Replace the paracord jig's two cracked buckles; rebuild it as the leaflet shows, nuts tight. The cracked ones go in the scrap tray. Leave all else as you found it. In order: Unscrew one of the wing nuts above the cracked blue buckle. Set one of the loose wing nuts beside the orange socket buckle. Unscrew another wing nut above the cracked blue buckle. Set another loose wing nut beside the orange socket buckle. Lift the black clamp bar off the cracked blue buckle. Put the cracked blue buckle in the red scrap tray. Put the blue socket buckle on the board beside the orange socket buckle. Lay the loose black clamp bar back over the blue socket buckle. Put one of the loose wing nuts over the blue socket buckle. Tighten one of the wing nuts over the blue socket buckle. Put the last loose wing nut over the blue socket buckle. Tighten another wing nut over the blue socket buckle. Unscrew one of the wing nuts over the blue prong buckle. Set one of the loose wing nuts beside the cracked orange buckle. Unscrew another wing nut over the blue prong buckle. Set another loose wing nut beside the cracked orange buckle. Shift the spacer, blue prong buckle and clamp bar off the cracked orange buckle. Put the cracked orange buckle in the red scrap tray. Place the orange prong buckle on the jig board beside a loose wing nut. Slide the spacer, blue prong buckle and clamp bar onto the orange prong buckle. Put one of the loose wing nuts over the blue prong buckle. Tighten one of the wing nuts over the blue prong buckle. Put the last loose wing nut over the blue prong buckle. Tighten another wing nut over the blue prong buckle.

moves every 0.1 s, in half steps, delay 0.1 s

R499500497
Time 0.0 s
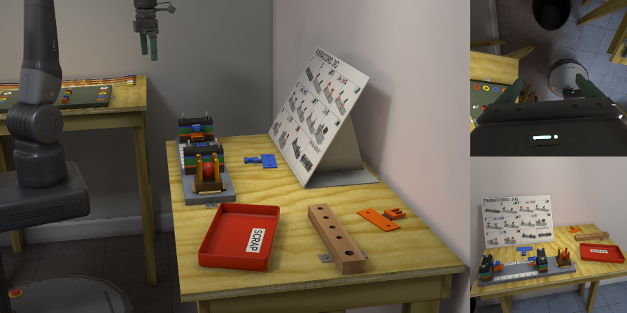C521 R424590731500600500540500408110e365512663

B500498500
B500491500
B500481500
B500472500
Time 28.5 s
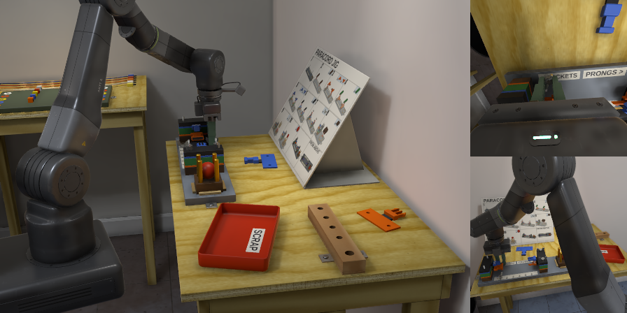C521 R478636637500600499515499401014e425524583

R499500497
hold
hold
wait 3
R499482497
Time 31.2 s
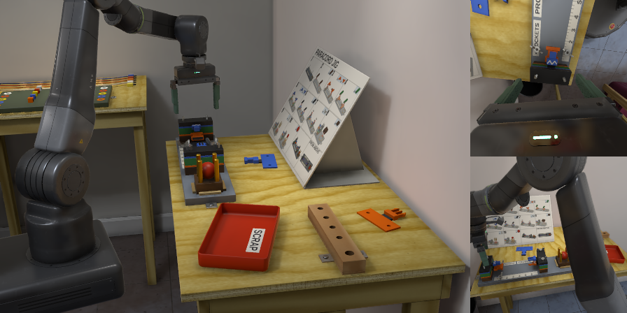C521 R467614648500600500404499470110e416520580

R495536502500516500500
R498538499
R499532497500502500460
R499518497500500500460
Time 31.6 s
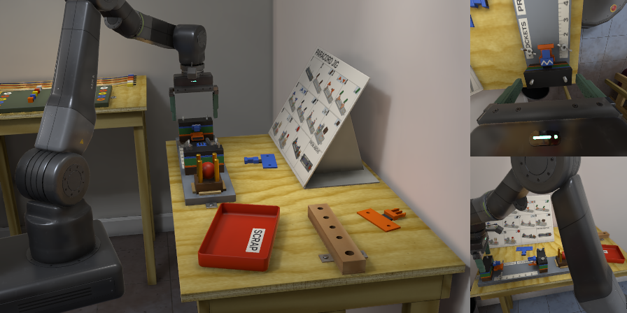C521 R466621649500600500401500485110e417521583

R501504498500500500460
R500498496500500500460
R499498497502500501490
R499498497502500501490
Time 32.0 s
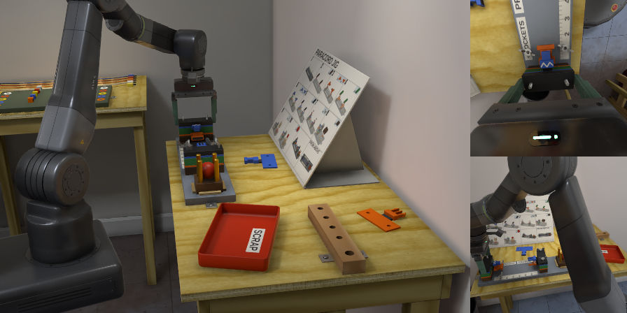C521 R466624649500600499401500486099e417522584

R499498497500500500490
hold
hold
hold
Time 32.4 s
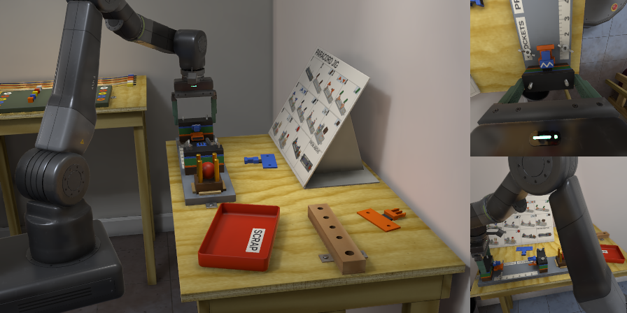C521 R466624649500600500401500486099e417522584

hold
R501486498
R501472498
R499462497
R498458495
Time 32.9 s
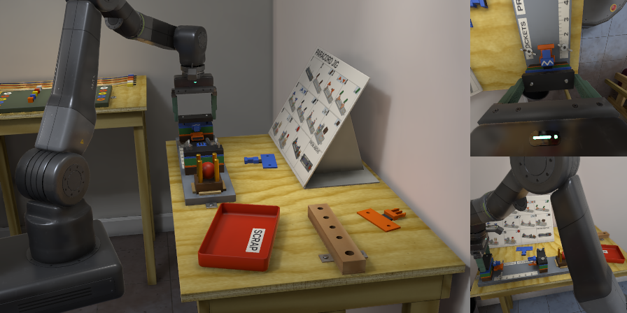C521 R466620649499600500401499486099e417521583

R500464485
R504474471
R509482442
R512490417
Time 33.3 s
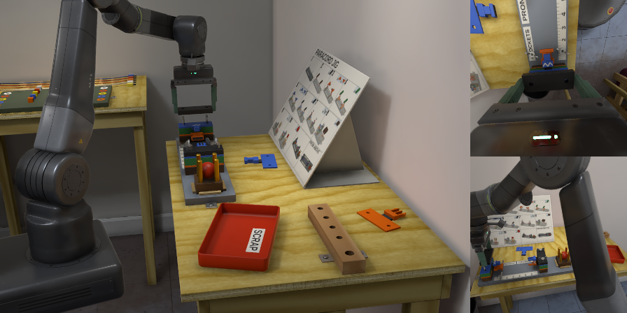C521 R467613643499600500401499486099e415518575

R512504411
R511518419
R508532444
R503546469
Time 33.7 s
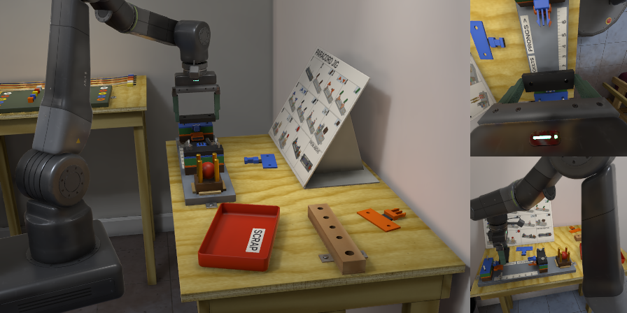C521 R469616627499600500401499486099e414515567

R501562487
R500572496
R500566500
R498552499
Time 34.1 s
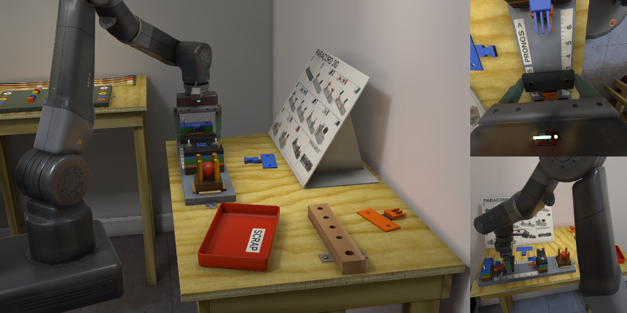C521 R470630625499600500401499486099e417516571

R499530497
R499512497501500498511
hold
R498500499
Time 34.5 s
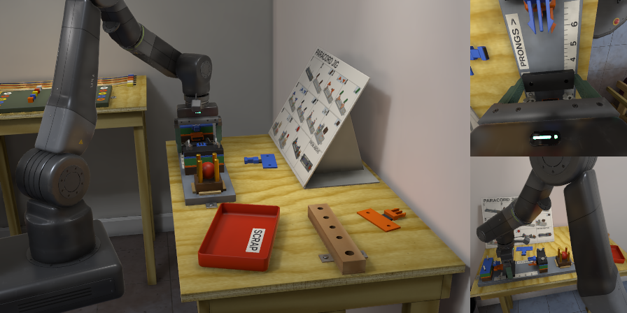C521 R470636625500600500401500486099e419518575

hold
hold
hold
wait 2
R499482497
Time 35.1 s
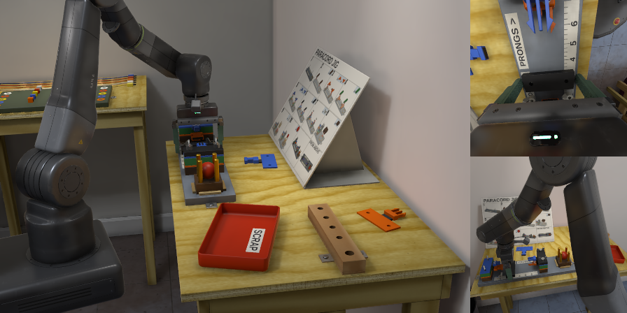C521 R470636625500600500401500486110e419518575

R499462497
R501438498
R501424498
R498424499
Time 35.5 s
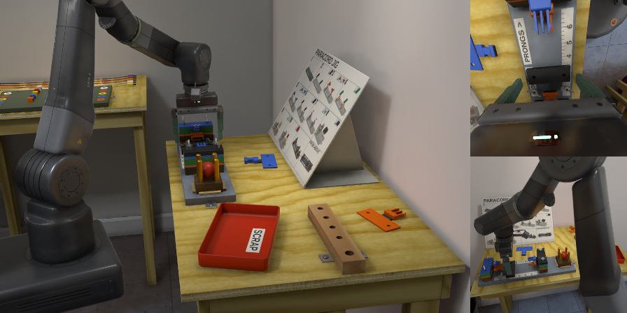C521 R470626625500600500401500486110e417516571

R498434504
R495454524
R492472547
R487488576
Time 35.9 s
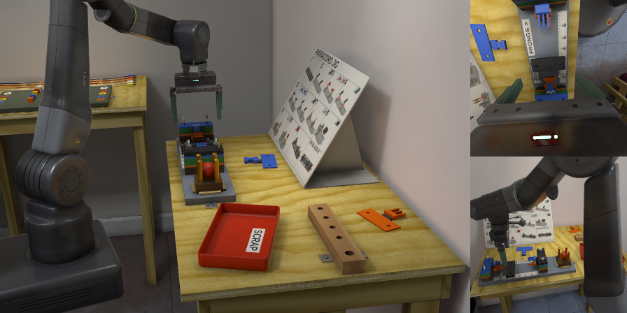C521 R469614629500600500401500486110e413514566

R485498594
R488508585
R491518558
R496532529
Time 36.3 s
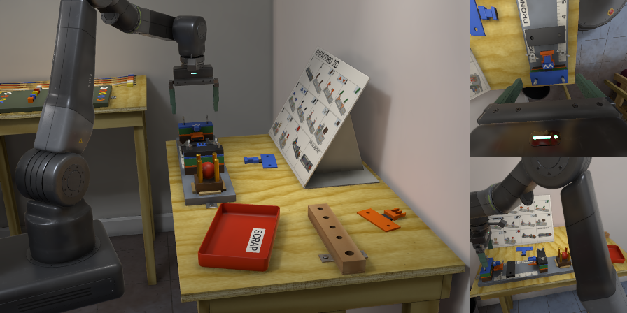C521 R467614647500600499401500486110e415518578

R497544507
R499542497
R500534496
R499518497
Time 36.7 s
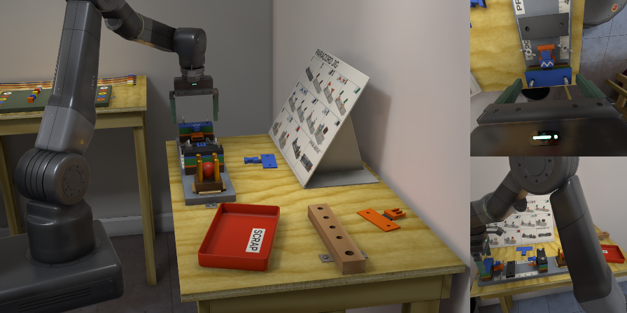C521 R466623649500600500401500486110e417521583

hold
hold
hold
R499498497500500500483
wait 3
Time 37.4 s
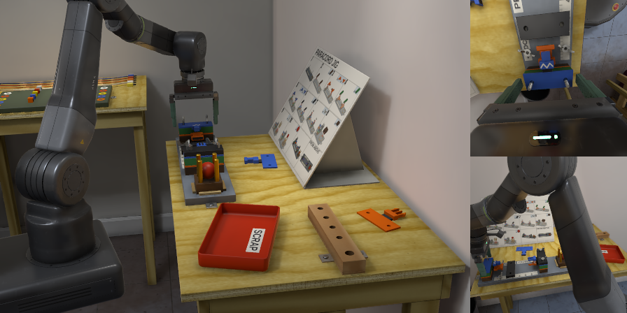C521 R466625649500600500401500486110e417522584

hold
hold
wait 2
R501488498
R501474498
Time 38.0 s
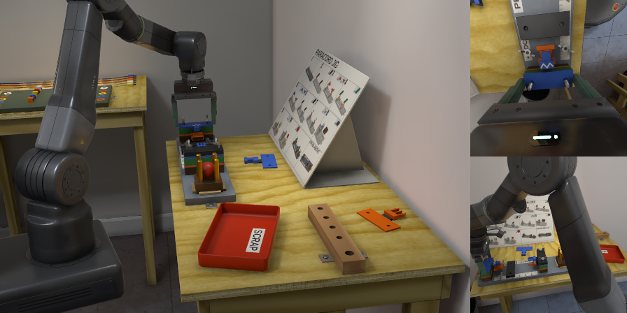C521 R466625649500600500401500486099e417522584

R499462497
R499456497
R499458497
R499468497
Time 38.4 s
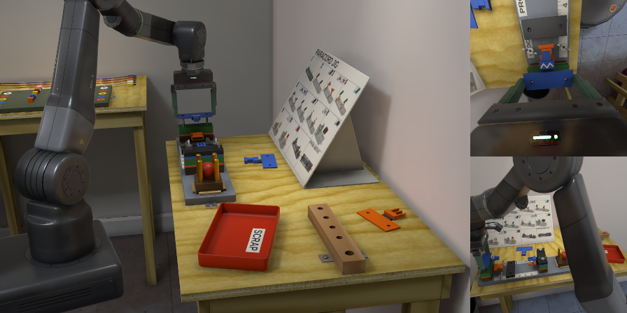C521 R466617649500600500401500486099e416520581

R499484497
hold
R499498497
hold
R500496496500496500500
R502488486500486500500
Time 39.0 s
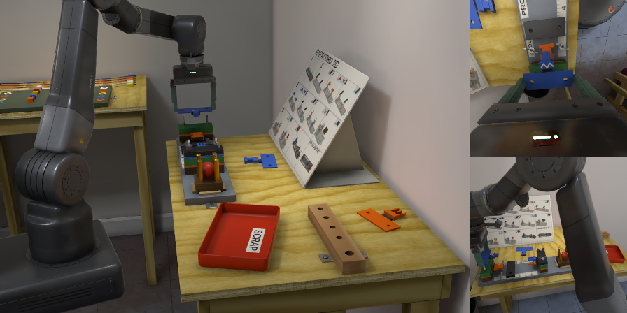C521 R466614649500600500401500486099e416520580

R507482470500474500500
R516480437500468500500
R523484407500466500500
R527490389500462500500
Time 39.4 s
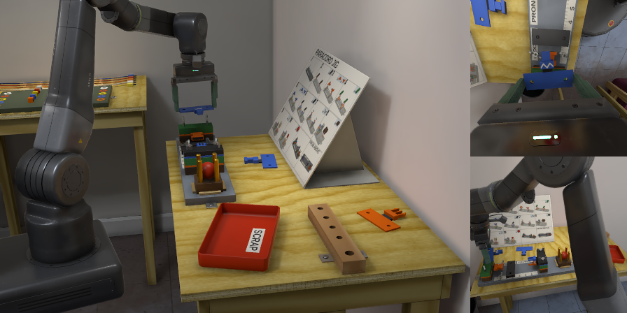C521 R468611642500600500405500469099e415517575

R528496381500460500500
R529498379500458500500
R530498377498456499500
R532498378498454499500
